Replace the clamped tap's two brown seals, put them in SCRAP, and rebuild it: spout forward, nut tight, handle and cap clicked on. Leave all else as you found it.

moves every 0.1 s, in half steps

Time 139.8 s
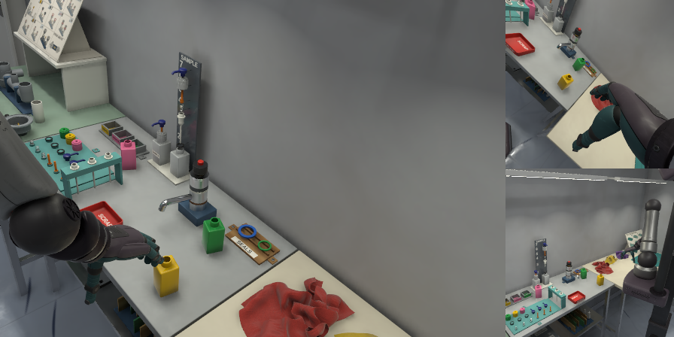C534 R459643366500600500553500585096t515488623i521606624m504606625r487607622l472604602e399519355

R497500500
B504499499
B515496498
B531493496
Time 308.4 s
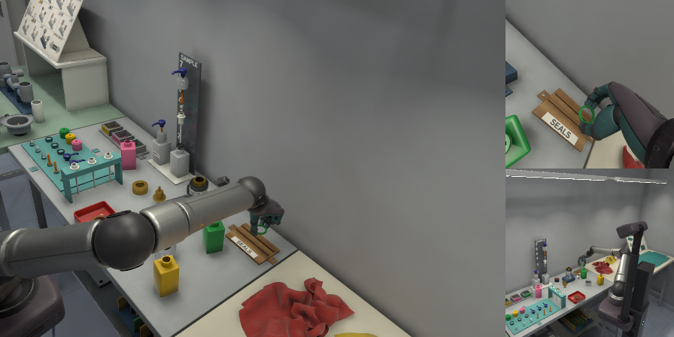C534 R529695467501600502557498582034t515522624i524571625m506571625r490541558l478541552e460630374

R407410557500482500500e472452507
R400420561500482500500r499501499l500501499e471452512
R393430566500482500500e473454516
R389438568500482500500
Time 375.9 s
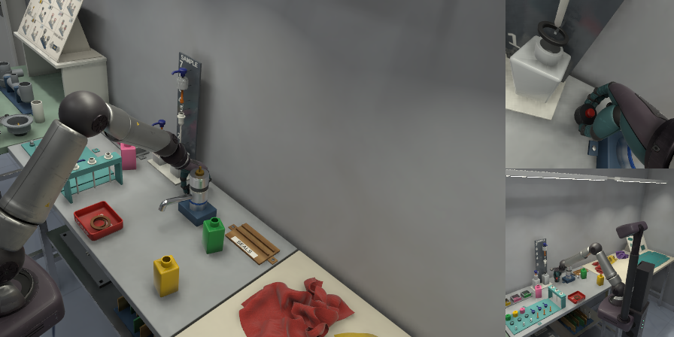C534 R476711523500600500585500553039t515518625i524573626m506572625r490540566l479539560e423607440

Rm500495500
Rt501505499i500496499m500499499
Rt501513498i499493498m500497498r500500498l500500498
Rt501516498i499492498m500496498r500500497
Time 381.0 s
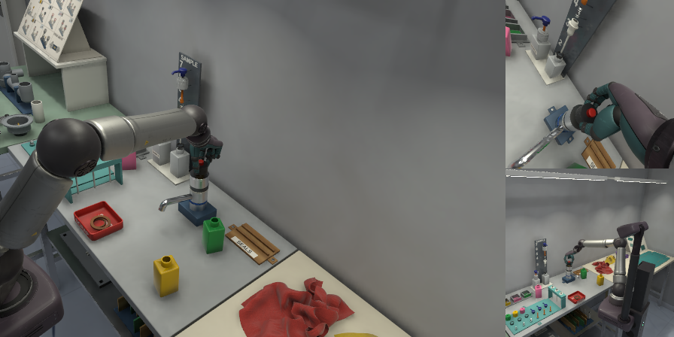C534 R482669496500600501532499595032t516522624i524569625m504569624r490543556l479542551e434598394

hold
R501528499
hold
hold
R501530499
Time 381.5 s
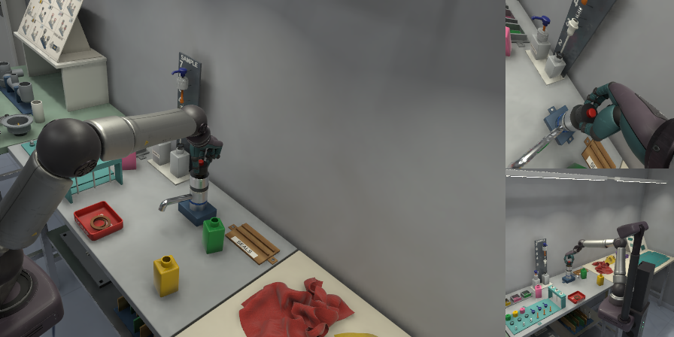C534 R482669496500600501532499595032t516521624i525569625m504569624r490543556l479542551e434598394

R500532497
R500536497
R500538497
hold
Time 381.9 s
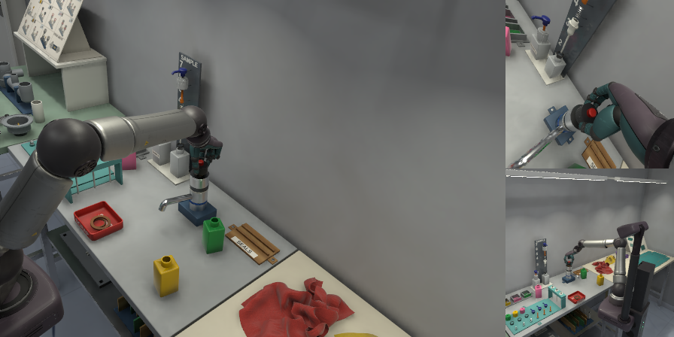C534 R482670496500600501532499595032t516521624i525569625m503569624r490543556l479542551e434598394

hold
R501520496
R501508496
R501500496
R501496496
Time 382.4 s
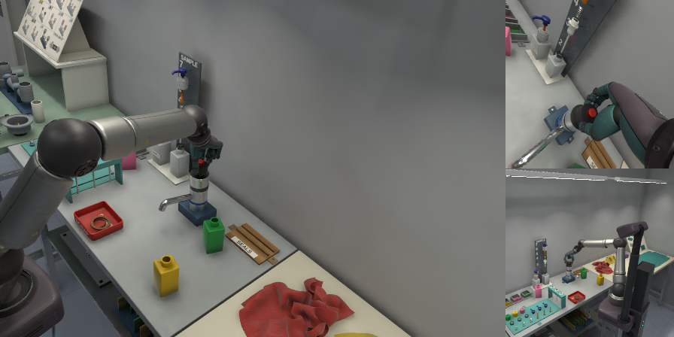C534 R482669496499600500532500595032t517521624i525569625m503568624r490543556l479542551e434598394

R500494497
R500492497
hold
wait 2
R500496497t502529491i498485496m501487495
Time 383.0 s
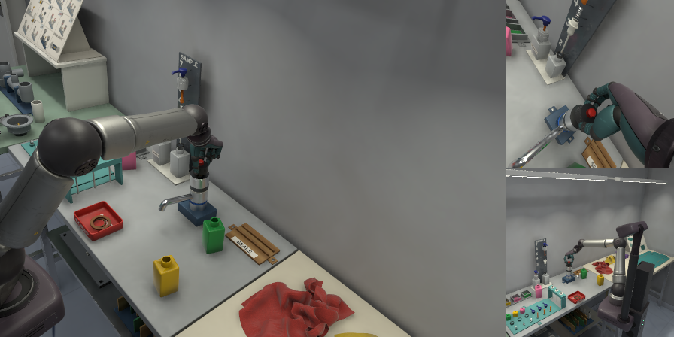C534 R482669496499600500532500595032t517521624i525569625m503569624r490543556l479542551e434598394

R500498497t500499500i500499500m500499500
Rt500498500i500502500m500502500
R500500497t500496500i500504500m499504500
Rt499491499i499510499m500510500r500499502l500499501
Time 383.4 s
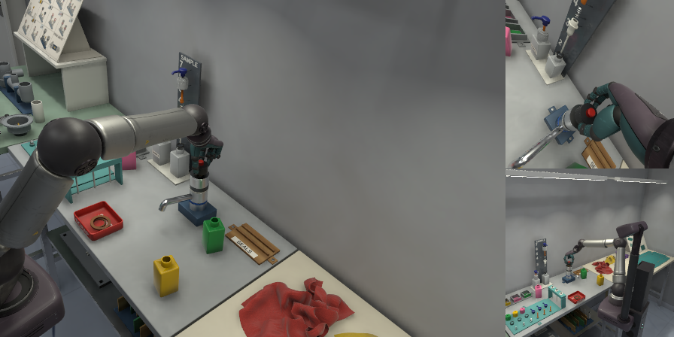C534 R483669496499600500532500595040t517518625i525573626m503572625r490543556l479542551e434598394

Rt499485499i499518499m501519500r500500504l501497503
Rt499490500i499513500m502512501r500499504l500498505
Rt499497500i499505500m502505500r500497504
Rm502498500r500497504l500500502
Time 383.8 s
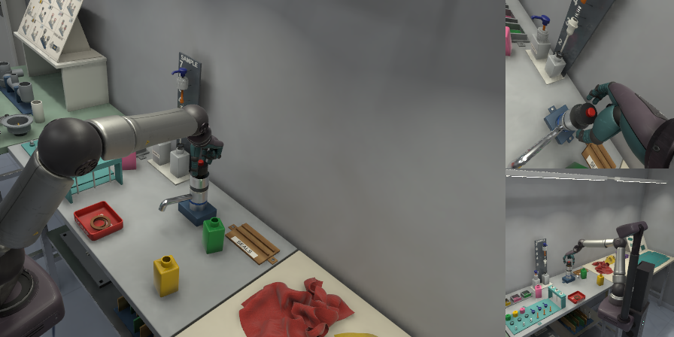C534 R483669496499600500532500595065t516506624i524587625m505586625r490542560l478539555e434598394

R499496499t499495500i500505500m501506500r500499504l500500502
R499486499t500492500i500508500m501509500r500501504
R499470499r500500502l500500502
R497444497r500500502e490494494
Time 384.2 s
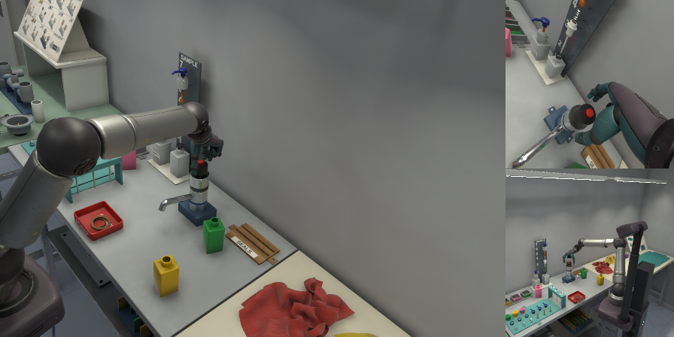C534 R483667496499600500532500595078t515500624i524594625m506594625r490540565l478539558e433598394

R495418493l501500502e481490491
R483394483e465480485
R470382471e448472480
R458390463e439468475
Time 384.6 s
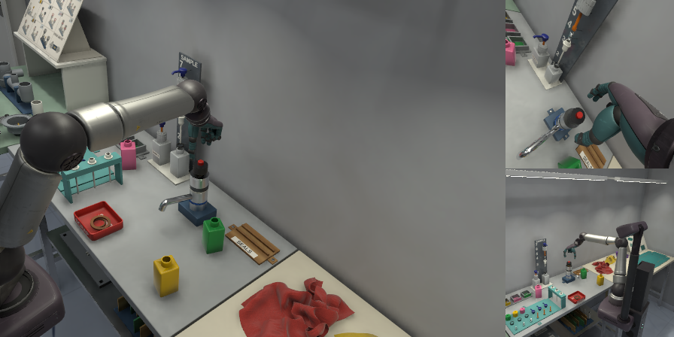C534 R481653494499600500532500595080t515499624i524594625m506594625r490540566l479539559e428595392

R454410459
R460442464
R469470472
R481488483
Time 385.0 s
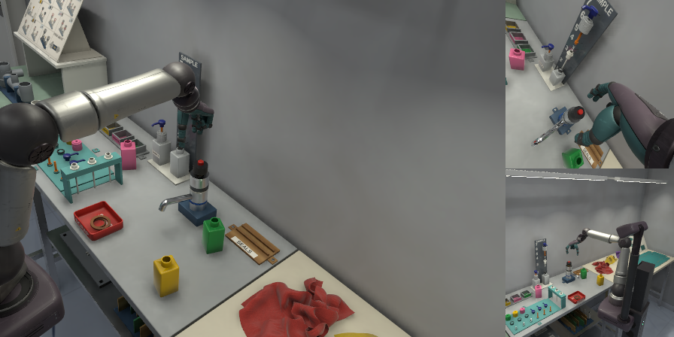C534 R474641488499600500532500595080t515499624i524594625m506594625r490540566l479539559e419591388

hold
hold
hold
hold
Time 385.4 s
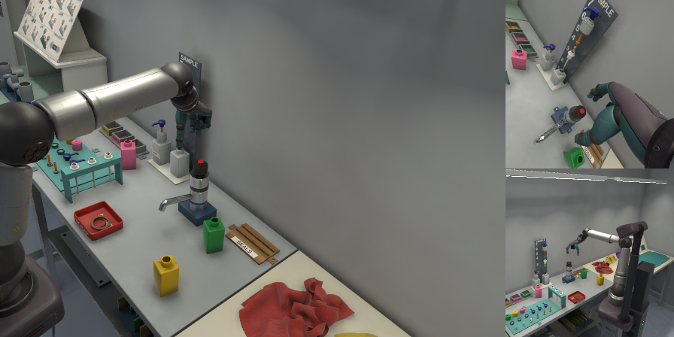C534 R473641487499600500532500595080t515499624i524594625m506594625r490540566l479539559e417590387

hold
hold
hold
hold
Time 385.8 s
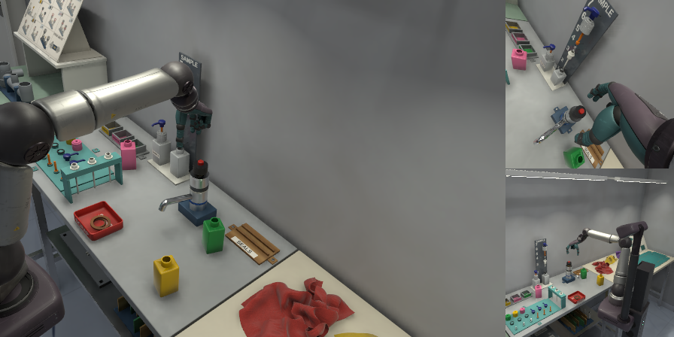C534 R473641487499600500532500595080t515499624i524594625m506594625r490540566l479539559e417590387

done
